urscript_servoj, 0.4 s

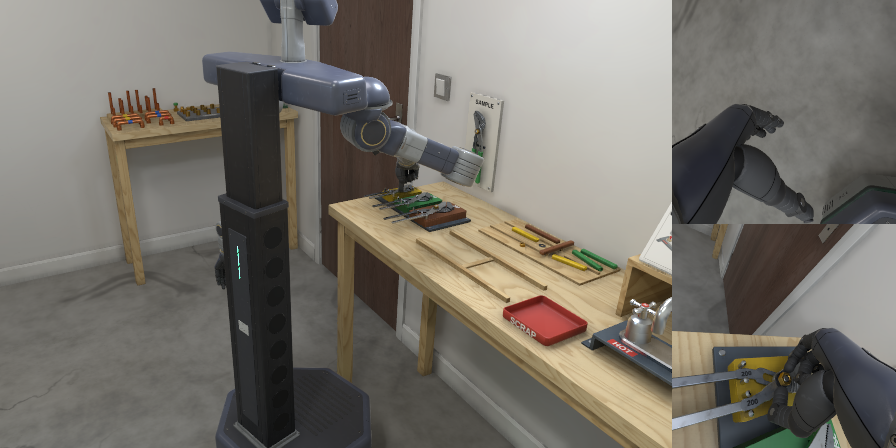R joints 24 65 -94 88 43 -53 36, 517 25 892, 3 1 -100, 79 61 3, 10, tips 18 29 106, 18 65 107, 6 44 74, -10 40 65, -22 39 59. L joints 90 12 -5 32 2 -35 -7, 107 468 496, -9 -47 -88, -15 -87 48, 96, tips 15 12 123, 21 -106 124, 4 -106 125, -13 -107 122, -28 -104 102. Torso joints 615. Base. Camera -948 -1185 1612, 63 66 -41, 72 -69 0
servoj([0.4211, 1.1338, -1.6359, 1.5345, 0.7467, -0.9180, 0.6346]) # right
rq_move(228) # right
set_thumb([0.018, 0.029, 0.106]) # right
set_index([0.018, 0.065, 0.107]) # right
set_middle([0.006, 0.044, 0.074]) # right
set_ring([-0.010, 0.040, 0.065]) # right
set_little([-0.022, 0.039, 0.059]) # right
servoj([1.5670, 0.2012, -0.0798, 0.5511, 0.0381, -0.6061, -0.1193]) # left
rq_move(0) # left
set_thumb([0.015, 0.012, 0.123]) # left
set_index([0.021, -0.106, 0.124]) # left
set_middle([0.004, -0.106, 0.125]) # left
set_ring([-0.013, -0.107, 0.122]) # left
set_little([-0.028, -0.104, 0.102]) # left
set_torso([0.615])
set_base([0.000, 0.000, 0.0000])

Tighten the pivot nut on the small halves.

servoj([0.4253, 1.2241, -1.6430, 1.3309, 1.4923, -0.7726, -0.3929]) # right
set_ring([-0.010, 0.040, 0.066]) # right
set_little([-0.022, 0.040, 0.059]) # right
servoj([1.5672, 0.1997, -0.0797, 0.5554, 0.0380, -0.6080, -0.1195]) # left
set_base([0.000, 0.000, 0.0003])
